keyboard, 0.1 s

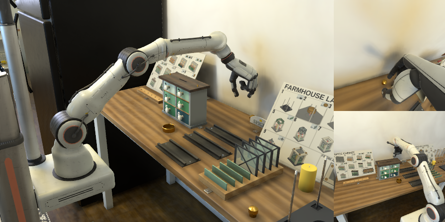R 356 557 1508, 2 99 13, 97 1 -24, 21, tips 22 36 176, 22 96 178, 9 61 105, -14 57 94, -30 55 85. Base. Camera 694, -1 39 92, 100 2 0

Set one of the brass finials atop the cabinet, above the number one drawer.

> d12 f19 s5 i1 e4 z2
